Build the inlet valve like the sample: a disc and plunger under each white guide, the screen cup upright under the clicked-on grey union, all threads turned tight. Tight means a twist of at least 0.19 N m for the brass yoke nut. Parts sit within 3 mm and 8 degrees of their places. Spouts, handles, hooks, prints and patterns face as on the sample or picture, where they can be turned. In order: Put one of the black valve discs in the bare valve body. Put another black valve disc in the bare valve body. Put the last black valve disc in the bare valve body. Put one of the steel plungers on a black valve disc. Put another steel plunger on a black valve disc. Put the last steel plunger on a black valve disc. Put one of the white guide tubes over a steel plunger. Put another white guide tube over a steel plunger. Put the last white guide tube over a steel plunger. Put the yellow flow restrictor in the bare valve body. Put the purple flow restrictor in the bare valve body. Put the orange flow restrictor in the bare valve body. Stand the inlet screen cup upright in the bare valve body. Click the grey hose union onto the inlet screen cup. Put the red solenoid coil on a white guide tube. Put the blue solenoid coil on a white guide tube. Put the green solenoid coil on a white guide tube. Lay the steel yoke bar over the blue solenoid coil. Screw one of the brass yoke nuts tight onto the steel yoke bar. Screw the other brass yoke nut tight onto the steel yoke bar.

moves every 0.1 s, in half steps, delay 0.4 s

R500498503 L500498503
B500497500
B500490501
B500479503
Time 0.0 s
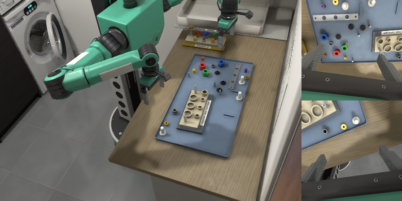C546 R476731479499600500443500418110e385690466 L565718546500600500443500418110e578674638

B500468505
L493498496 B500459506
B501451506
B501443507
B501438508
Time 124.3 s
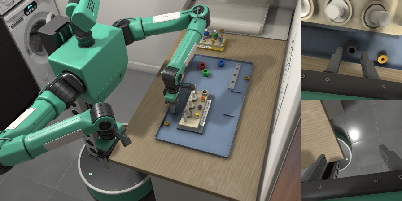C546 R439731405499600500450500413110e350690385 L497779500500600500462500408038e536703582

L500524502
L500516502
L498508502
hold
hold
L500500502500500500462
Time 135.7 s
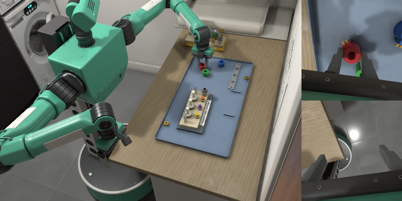C546 R439731405499600500450500413110e350690385 L541784581500600500589500454035e501715664

L483420452500514500500
L477428432500530500500
L473440418502548500500e557462441
L469454412502564500500e559458433
L469464410500570500500
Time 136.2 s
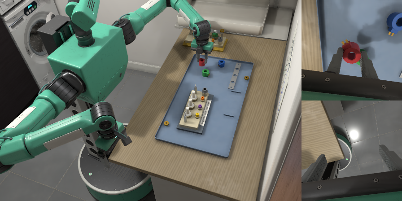C546 R439731405499600500450499413110e350690385 L540771577500600500588500453035e502713663

L467474408498570500500
L467482406498570500500
L469486406500572502500e551472407
L469488404500572502500e547474401
L469488404498570500500e539474402
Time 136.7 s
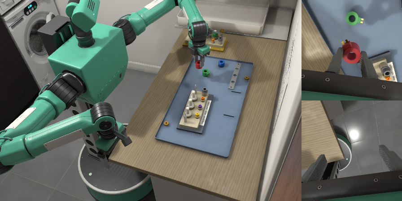C546 R439731405499600500450500413110e350690385 L533758554501600501553500415035e515704648

L467488406498570500500
L467488408500570500500
L467488406500570500500
L469490404498570500500
L469492406498570500500e513494396
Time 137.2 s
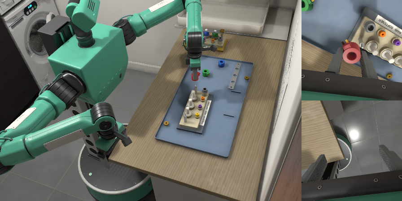C546 R439731405499600500450499413110e350690385 L525755528500600501489501401035e528697624

L469496408498568500500e507494396
L471506414498554500500
L475518426498536500500
L483524454500520500500
L492524480
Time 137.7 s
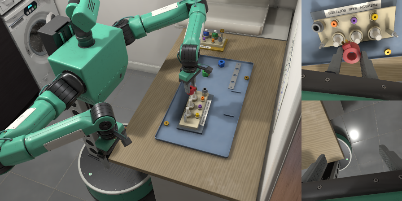C546 R439731405499600500450500413110e350690385 L516753502500600501431500428035e534694596

L498516496
L500508502498500500500
hold
hold
L498498502
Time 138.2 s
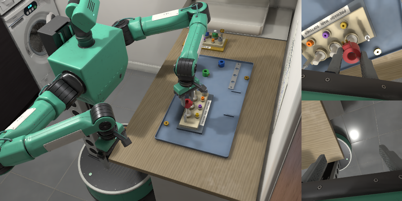C546 R439731405499600500450500413110e350690385 L512758487500600501416500446035e535696578

hold
hold
hold
L500498506
hold
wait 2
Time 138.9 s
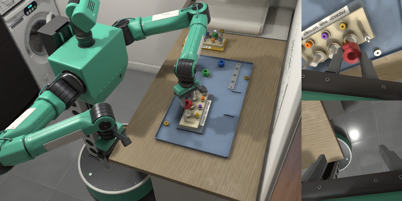C546 R439731405499600500450500414110e350690385 L512759487500600500416500446035e535697578

L500506502
L500512500
L500518502
L500520502
L498530504
L498538504
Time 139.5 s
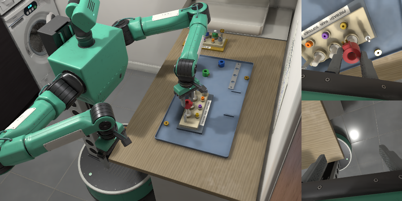C546 R439731405499600500450500413110e350690385 L512760488500600500416500446035e535698578

L500534504
L500524502
L498514502
L498506502
hold
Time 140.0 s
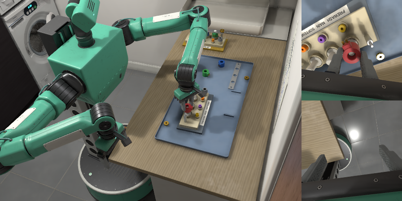C546 R439731405499600500450500413110e350690385 L512767488500600500416500446035e536702578

hold
hold
L500498502500500500510
L500498502500500500508
hold
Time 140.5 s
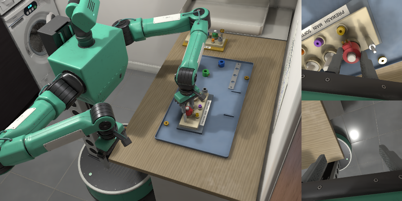C546 R439731405499600500450500413110e350690385 L512771488500600500416500446035e536704577

hold
L500492504e498488498
L500478504e498484500
L500460506
L504444512
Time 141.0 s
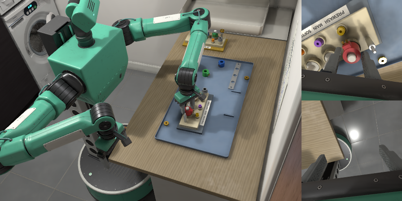C546 R439731405499600500450500413110e350690385 L512771488500600500416500446043e536704577

L516446532500496500508
L533464560500490500500
L545488583500480500500
L549502589500470500500e497506594
L549510585500464500500e493508590
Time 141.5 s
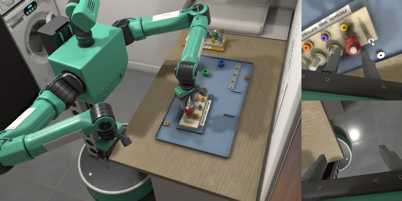C546 R439731405499600500450500413110e350690385 L513762489500600500416500446043e536699579

L547512581500464500500e489508582
L545512579500462500500
L545512581500462500500
L545512581500462500500
L545512581502462500500
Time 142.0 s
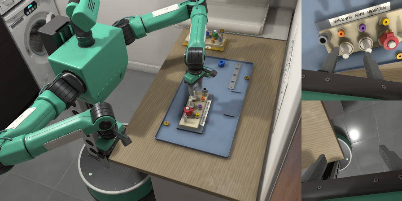C546 R439731405499600500450500413110e350690385 L525761510500600500431500428051e535699601

L543512579502462500500
L543512579500462500500e473508562
L545512579500462498500
L547510581500462498500
L545510579500462500500
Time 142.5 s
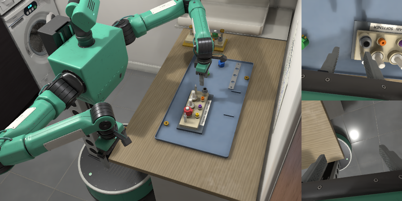C546 R439731405499600500450500413110e350690385 L538764531499600500461500408051e530703622

L545510579500464500500
L545512579502462500500
L545512579502462500500
L543512579500462498500
L545510581500462498500e472508536
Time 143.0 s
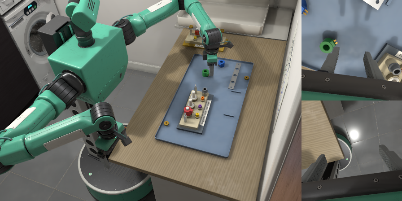C546 R439731405499600500450500413110e350690385 L550768552500600500495500400051e522707640

L545514579500468500500e474504532
L543518575500476500500
L533524560500486500500
L520522536500494498500
L510516516
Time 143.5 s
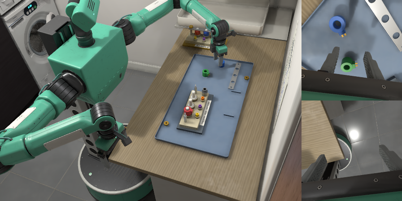C546 R439731405499600500450500413110e350690385 L563771573500600500530500405051e513710651

L502510506
L498506502
hold
hold
hold
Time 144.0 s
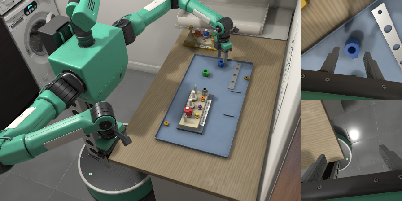C546 R439731405499600500450500413110e350690385 L569777585500600500538500408051e509712656

hold
hold
L498496498
L498496496
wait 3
L498508502
L496520502
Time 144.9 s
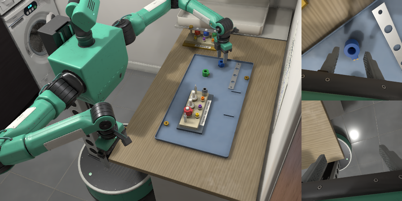C546 R439731405499600500450500413110e350690385 L569778584500600500538500408051e509712656

L498526502
L498524500
L498516500
L498508500
hold
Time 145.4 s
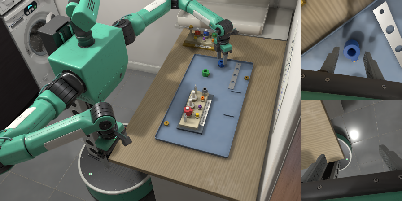C546 R439731405499600500450500413110e350690385 L569781584500600500538500408051e509713656

hold
L498498500500500500460
L498498500500500500460
L498498500500500500462
hold
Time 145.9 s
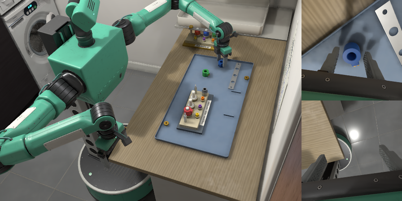C546 R439731405499600500450500413110e350690385 L569784584500600500538500408051e510714655

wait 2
L496486498
L492472492500498500500
L480456472500492500500
L465448448500484500500
L451450425500464500500e524478470
L443458413500446500500
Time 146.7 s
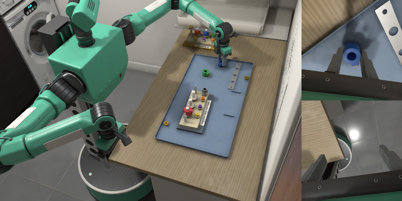C546 R439731405499600500450500413110e350690385 L569783584500600500538500408035e510714655

L439462407500436500500
L439464407500434502500
L439464407500432502500
L441466409500432500500e539472436
L441466409500430500500e537466432
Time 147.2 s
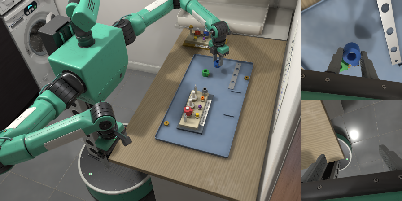C546 R439731405499600500450500414110e350690385 L559772569501600500560500420035e514710650

L439464409498430500500
L439464407498430500500
L441466409500432500500
L441466409500432500500e527464408
L441466407500432500500e521458404
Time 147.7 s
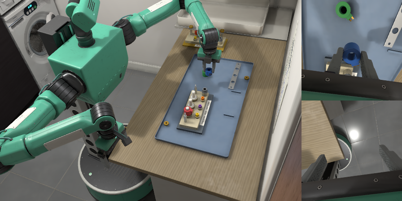C546 R439731405499600500450499413110e350690385 L544763544500600501596500471035e524703635

L439474407500434500500e517464400
L441486411500438500500e513474402
L453506427498454500500e507482416
L465522448498474500500e507500438
L480528472498488500500e506512462
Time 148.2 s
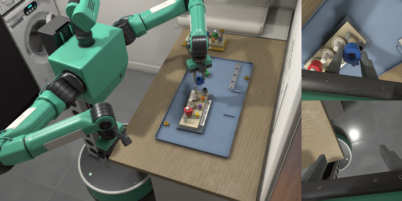C546 R439731405499600500450499413110e350690385 L528754519500600501594500533035e531694612

L492526490e504512482
L498516500
L498508504500500500500
hold
hold
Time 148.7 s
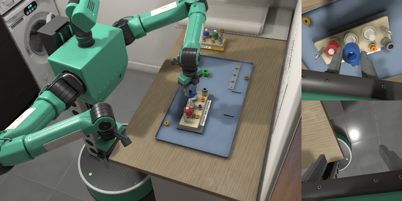C546 R439731405499600500450500413110e350690385 L517756501500600501577499563035e534690592

L500498502
hold
hold
hold
L500498504
L500500506
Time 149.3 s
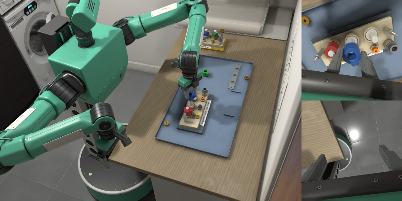C546 R439731405499600500450500413110e350690385 L517759500500600501577500564035e534691591

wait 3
L498504502500500498500
L498510500
L498516500500500498500
L500522502
L500530502
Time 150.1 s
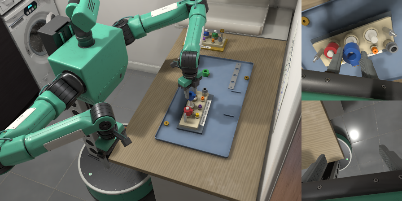C546 R439731405499600500450500413110e350690385 L517759501500600501577500564035e534692592

L500536504
L500534504
L498524502
L498514502
L498508502
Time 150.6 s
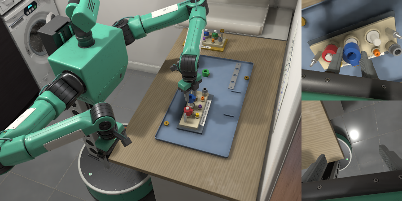C546 R439731405499600500450500413110e350690385 L517765501501600501577499564035e535694591

hold
hold
hold
L500498502500500500510
L500498502500500500508
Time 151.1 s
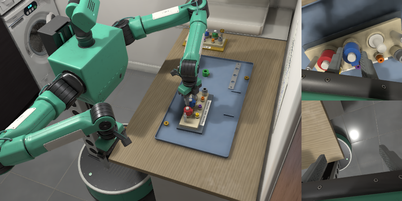C546 R439731405499600500450500413110e350690385 L517771501501600501577499564035e535697590

hold
hold
L498490504
L498478504
L500460506
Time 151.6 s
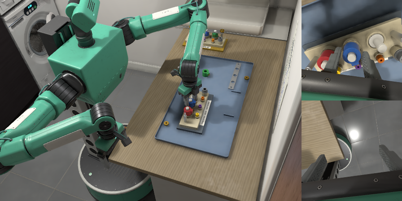C546 R439731405499600500450500413110e350690385 L517771501501600501577499564043e535697590

L504446512
L512450532500514500508
L523472558500536500500e493494564
L529494576500562500500e491508578
L529508578502584502500e491520576
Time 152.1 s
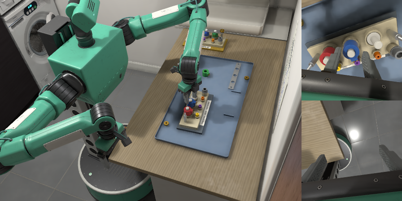C546 R439731405499600500450500413110e350690385 L517766501501600501577499564043e535695591

L529516574502596502500e489526574
L529520572500602500500
L527520572500602500500
L527518572502602500500
L527518572502602500500e477522566
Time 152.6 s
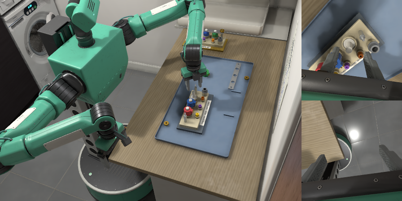C546 R439731405499600500450500413110e350690385 L524762517501600501598499518051e533695607

L527518572500600502500e473520564
L527518572500600502500e471522562
L527520570500602500500e469520560
L527518570500602500500e467516556
L527518572500602500500
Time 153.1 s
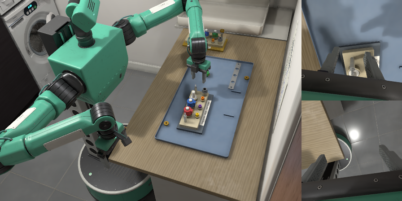C546 R439731405499600500450500413110e350690385 L531767536501600501573500431051e528703627

L527518572500594500500
L527520570500582500500
L523518560500558500500
L516516540500530498500
L508512522502512498500
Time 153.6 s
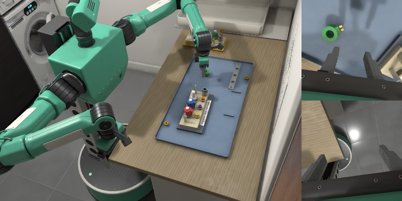C546 R439731405499600500450500413110e350690385 L539773555500600500489500401051e518708645

L504508510
L500504504
hold
hold
hold
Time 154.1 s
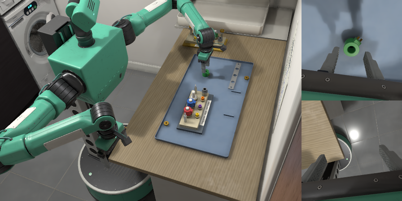C546 R439731405499600500450500413110e350690385 L544777567500600500454500411051e511712654

hold
hold
L498498498
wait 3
L498506502500490500500
L498516502500482500500
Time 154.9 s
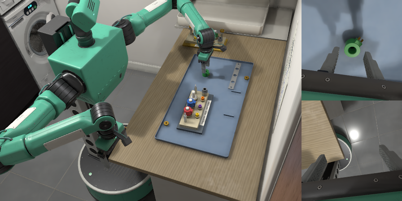C546 R439731405499600500450500413110e350690385 L544778567500600501454501411051e511712654

L500524500500486500500
L500524500
L498518502
L498510502
L498502500
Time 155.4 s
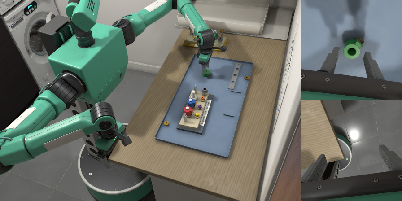C546 R439731405499600500450500413110e350690385 L544780567500600501461501408051e511713654

hold
L498498500498500500460
L498498502498500500460
L498498502500500500460
hold
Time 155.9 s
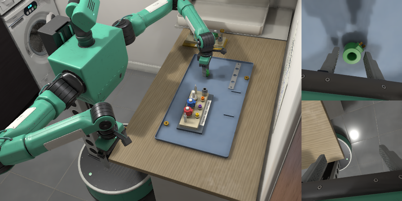C546 R439731405499600500450500413110e350690385 L544784567500600501462501408051e512714653

hold
hold
L498486500e502488496
L496468496
L490442484500498500500
L484426472500496500500
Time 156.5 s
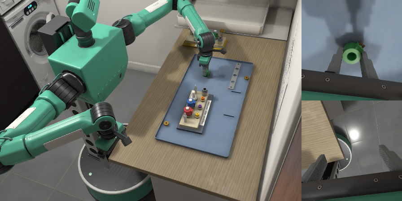C546 R439731405499600500450500413110e350690385 L544784567500600500462500408035e512714653

L477422450500486500500
L469428430500474500500
L463440416500466500500
L461452410500464500500e547462423
L457460403500464500500e547460413
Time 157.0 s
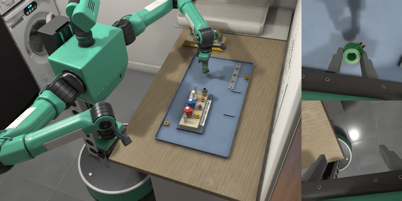C546 R439731405499600500450499413110e350690385 L543773564500600500463500407035e513710652

L455466401500462500500e545464405
L455474401500462500500e539466402
L459480403498464500500
L461492412498470500500
L467506428498478500500
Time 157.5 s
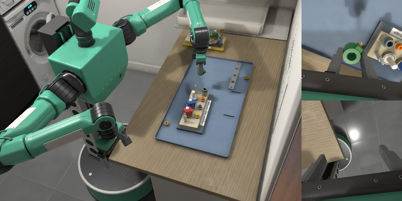C546 R439731405499600500450499413110e350690385 L533758541500600501492501400035e524701634

L479518454500486500500
L490520480
L496514496
L498508502
hold
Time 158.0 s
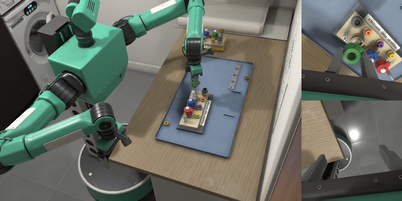C546 R439731405499600500450500413110e350690385 L523755517500600501521501402035e532695609

hold
hold
hold
hold
L500500504
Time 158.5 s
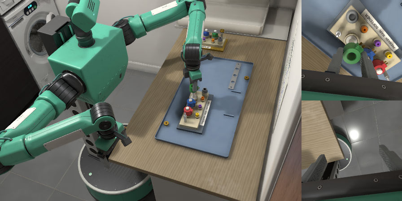C546 R439731405499600500450500413110e350690385 L522759514500600501524501403035e533696606

hold
L500498504
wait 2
L498504502498498500500
L498512504496498500500
L498518504
L500522504
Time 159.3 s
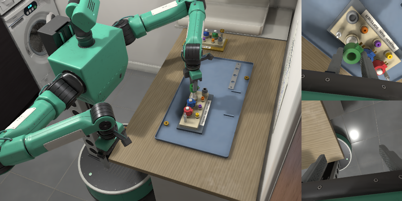C546 R439731405499600500450500413110e350690385 L522759514500600501524501403035e533696606

L500530502e502506492
L500536500e504512494
L500532500e504514494
L498524502
L498514502
